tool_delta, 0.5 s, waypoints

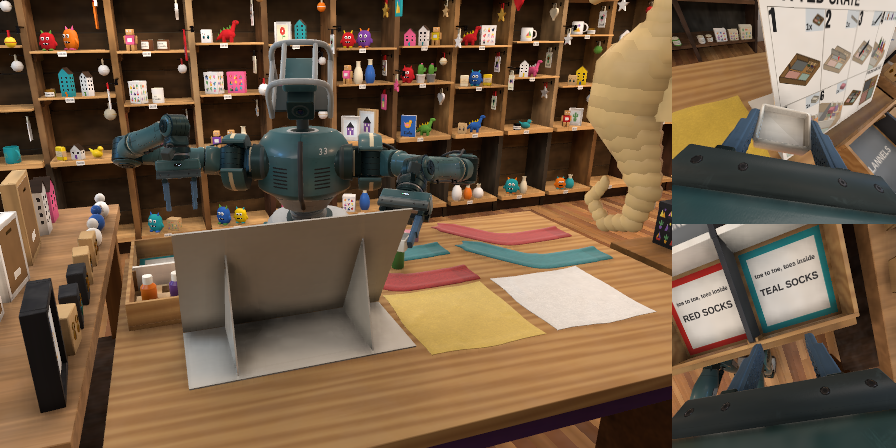R -410 420 1354, 6 97 -25, -97 0 -24, 55. L 117 401 1051, -34 51 -79, -92 -1 39, 64. Base. Camera 560, 0 33 94, 100 1 0

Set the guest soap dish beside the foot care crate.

R500500500 L520552533490501506495 B506492554
